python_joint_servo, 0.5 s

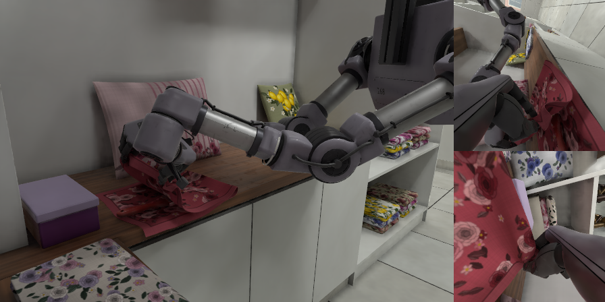R joints 45 -15 62 -16 -47 -42, 777 -150 100, 52 -41 -75, 75 64 18, 0, tips 14 43 124, 21 55 125, 5 45 63, -12 43 56, -28 40 51. L joints 52 -6 60 60 -103 -119, 645 22 101, 39 -54 -74, 67 72 -18, 2, tips 14 -25 124, 20 -40 122, 5 -45 63, -12 -43 55, -28 -40 51. Torso joints 342. Base. Camera 590 771 376, -10 -96 -27, -99 11 1
right.servo_j([0.780, -0.270, 1.074, -0.278, -0.814, -0.738])
right.gripper.move(0.000)
right.move_thumb(0.014, 0.043, 0.124)
right.move_index(0.021, 0.055, 0.125)
right.move_middle(0.005, 0.045, 0.063)
right.move_ring(-0.012, 0.043, 0.056)
right.move_little(-0.028, 0.040, 0.051)
left.servo_j([0.914, -0.101, 1.045, 1.045, -1.800, -2.076])
left.gripper.move(0.002)
left.move_thumb(0.014, -0.025, 0.124)
left.move_index(0.020, -0.040, 0.122)
left.move_middle(0.005, -0.045, 0.063)
left.move_ring(-0.012, -0.043, 0.055)
left.move_little(-0.028, -0.040, 0.051)
torso.move(0.342)
base.move(0.000, 0.000, 0.000)

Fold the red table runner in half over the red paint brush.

right.servo_j([0.835, -0.257, 0.779, -0.354, -0.583, -0.616])
right.move_thumb(0.016, 0.053, 0.120)
right.move_index(0.020, 0.046, 0.121)
left.servo_j([0.955, -0.067, 0.802, 1.026, -1.659, -2.232])
left.gripper.move(0.000)
left.move_thumb(0.016, -0.039, 0.120)
left.move_index(0.019, -0.029, 0.115)
left.move_middle(0.005, -0.044, 0.063)
left.move_ring(-0.012, -0.043, 0.056)
left.move_little(-0.027, -0.040, 0.051)
